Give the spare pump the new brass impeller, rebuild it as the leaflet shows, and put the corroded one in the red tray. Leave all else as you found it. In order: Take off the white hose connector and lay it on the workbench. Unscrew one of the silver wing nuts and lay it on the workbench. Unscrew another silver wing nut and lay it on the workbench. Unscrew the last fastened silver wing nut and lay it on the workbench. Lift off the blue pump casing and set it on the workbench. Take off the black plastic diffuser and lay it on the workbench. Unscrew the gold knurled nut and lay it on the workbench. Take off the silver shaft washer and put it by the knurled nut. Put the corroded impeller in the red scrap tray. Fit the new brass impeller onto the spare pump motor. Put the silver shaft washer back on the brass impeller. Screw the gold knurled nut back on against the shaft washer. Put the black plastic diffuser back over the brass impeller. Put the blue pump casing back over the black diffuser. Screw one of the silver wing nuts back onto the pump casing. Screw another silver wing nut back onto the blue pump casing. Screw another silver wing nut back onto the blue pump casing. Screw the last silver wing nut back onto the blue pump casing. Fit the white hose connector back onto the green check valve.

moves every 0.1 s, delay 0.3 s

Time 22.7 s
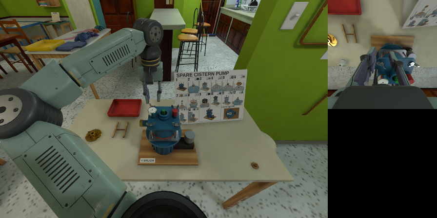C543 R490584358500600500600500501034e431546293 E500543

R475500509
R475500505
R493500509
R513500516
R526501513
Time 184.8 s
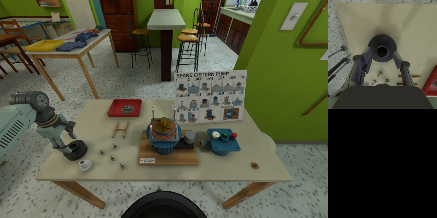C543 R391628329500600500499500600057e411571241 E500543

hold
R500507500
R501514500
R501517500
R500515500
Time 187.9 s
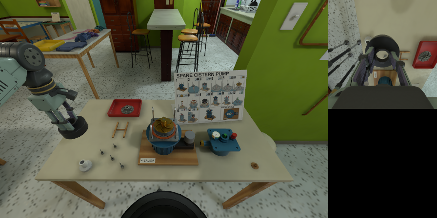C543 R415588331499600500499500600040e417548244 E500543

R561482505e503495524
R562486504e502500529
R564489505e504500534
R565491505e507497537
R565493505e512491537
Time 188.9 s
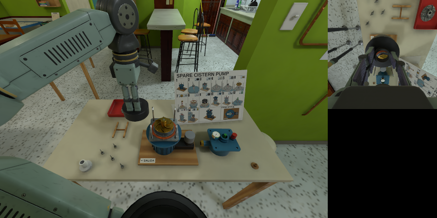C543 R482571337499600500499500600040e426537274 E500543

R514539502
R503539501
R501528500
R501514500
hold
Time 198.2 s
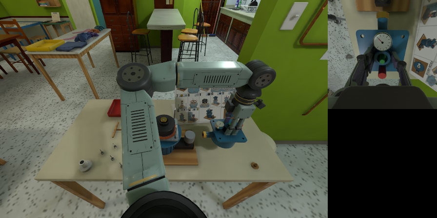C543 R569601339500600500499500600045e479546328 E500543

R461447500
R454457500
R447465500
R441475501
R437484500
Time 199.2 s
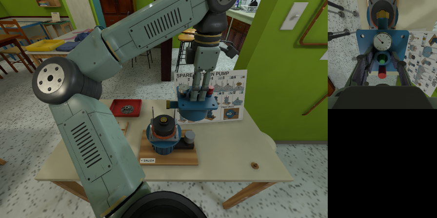C543 R521561338501600500499500600045e443540304 E500543

R482531500e483515487
R495533500
R500524500
R500512500
hold
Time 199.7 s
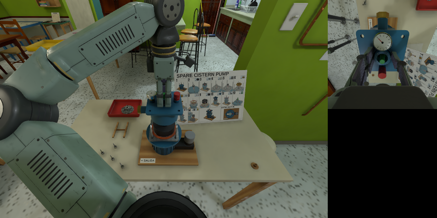C543 R500572338500600500499500600045e430546291 E500543

hold
hold
R500499499
R501501499e499495495
R501503500e499491493
R500503500e499491492
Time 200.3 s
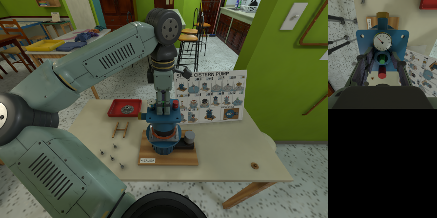C543 R500577338500600500499500600045e429548291 E500543

R500503499e499494494
R500503499e499498497
R500503500e499500499
R500503500e498502499
R500503500e499502500
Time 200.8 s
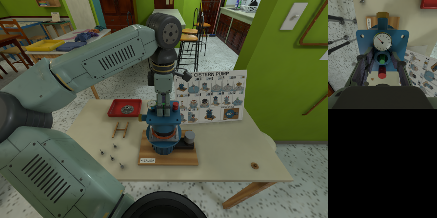C543 R500580338500600500499500600045e429545288 E500543

R500503500e499502500
R500503500e499502500
R500503500e499500499
R500503500
R500503499
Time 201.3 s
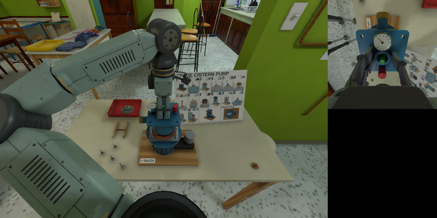C543 R500583338500600500499500600045e428546288 E500543

R500504499
R500504500
R500503500
R500503500
R500503500
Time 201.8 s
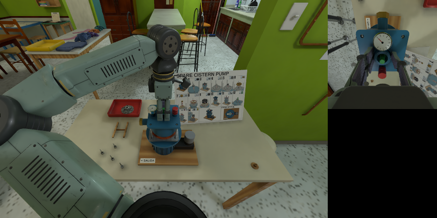C543 R500586338500600500499500600045e428547288 E500543

R500503500
R500503499
R500504499
R500505499
R500498500
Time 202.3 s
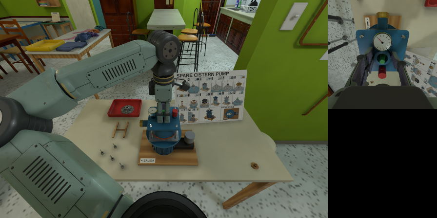C543 R500588338500600500499500600045e427548289 E500543

R500497500
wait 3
R500498500
R500498500500500500514
R500499499500500500513
hold
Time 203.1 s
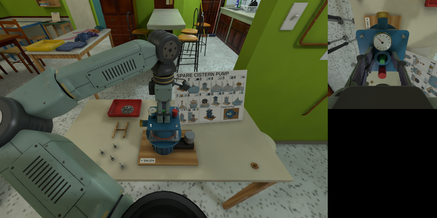C543 R500588338500600500499500600045e427548288 E500543

hold
hold
hold
R500490500
R500479500500501500500
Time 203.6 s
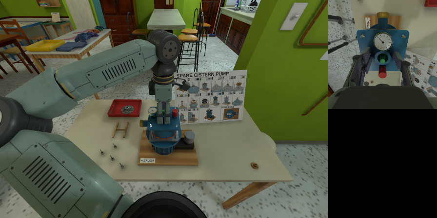C543 R500588338500600500499500600058e427548289 E500543

R497469498500502500503
R491466495500504500494
R476475487500507500500e490497480
R460489478500510500486e480501460
R450499472500513500500e476505446
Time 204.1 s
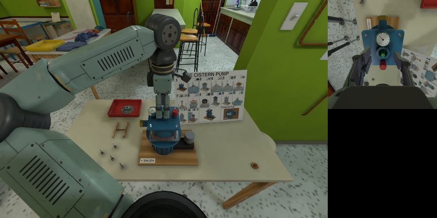C543 R498576337500600500502500600061e428544287 E500543

R447505471500514500482e479504438
R448516471499514501500e483505433
R453527473499514501489e488509438
R460538477499514500500e492513444
R465547481499514500494e494518452
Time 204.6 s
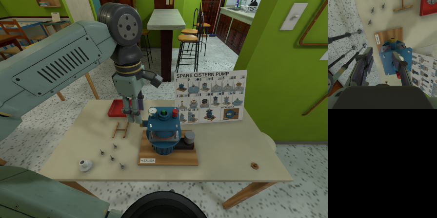C543 R473576323500600501525499597043e418546258 E500543

R473553485500514501500e497516461
R480558488500514501494e496523471
R486560491500513500500e494532481
R490559495500513500494
R493559497500514500500
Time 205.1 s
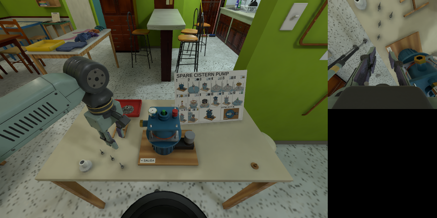C543 R456603313500600500549500587030e415557234 E500543

R496555498500513501497
R499542499501509501500
R500527499501506500500
R500514499
hold
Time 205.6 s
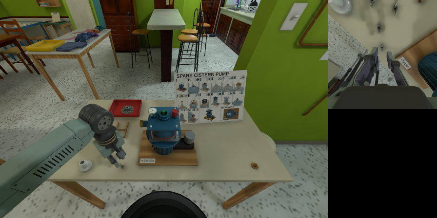C543 R453632311500600500568500573023e413574230 E500543

hold
hold
R500507501500499501500
R501515501500498500500
R501519501
R500518500500499500500
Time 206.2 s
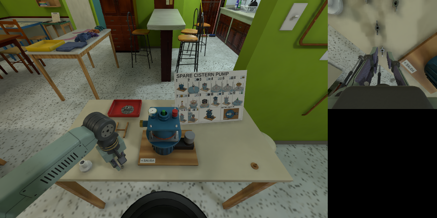C543 R453636311500600500570500572023e412577230 E500543

R500510500
hold
hold
R500500500500500500484
hold
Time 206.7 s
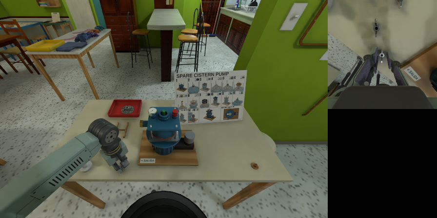C543 R453644311500600500568500573023e412580231 E500543

hold
hold
hold
hold
hold
hold
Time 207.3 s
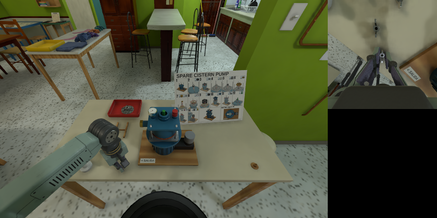C543 R453644311500600500568500573012e412580231 E500543

hold
hold
R500489500500501500500
R500475500500503500500
R501457500500505500500
R503444500500507500500
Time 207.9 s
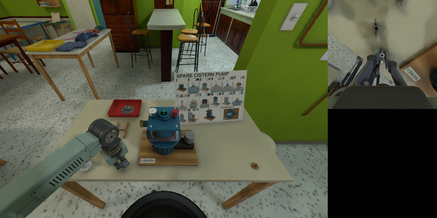C543 R453643311500600500568500573011e412579230 E500543

R507436502500508500500
R510436503499508500500
R514437504499509500500e505463515
R520439505499509499500e510453514
R528441507499509499500e512453520
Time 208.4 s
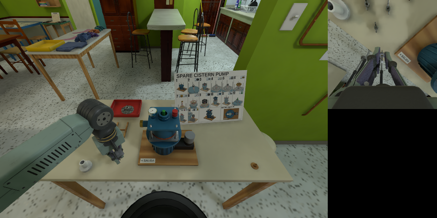C543 R455616312500600501576500565011e413564233 E500543

R536445510500509500500e510464531
R545454512500509500500e509475544
R553464513500509499500e509483555
R560476515500509499500e512490565
R562488515500509499500e518488564
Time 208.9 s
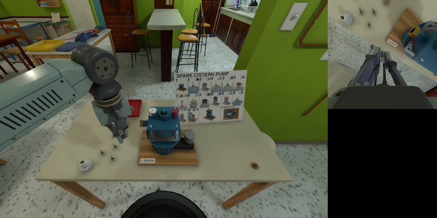C543 R470584316499600500586500551011e418543247 E500543

R563495516500509500500e526483559
R559500515500508499500e527493559
R546507511500506499500e521503548
R529514507500504499500
R513520503
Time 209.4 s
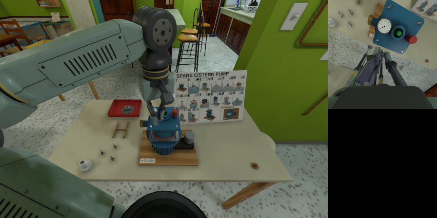C543 R501575324499600500593501536011e429536280 E500543

R504522501
R500514500
hold
R500500500
hold
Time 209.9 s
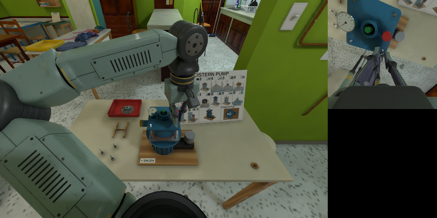C543 R512584326500600500595500532011e432539289 E500543

hold
hold
R500501500
R500502500
R501504500
R501505500
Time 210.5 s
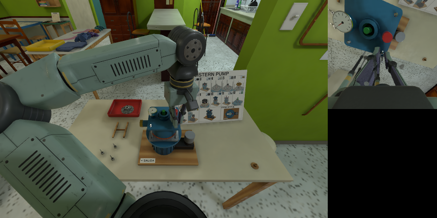C543 R512584326500600500595500532011e432539289 E500543

R500505500
R499505500
R500505500
R500504500
R500504500
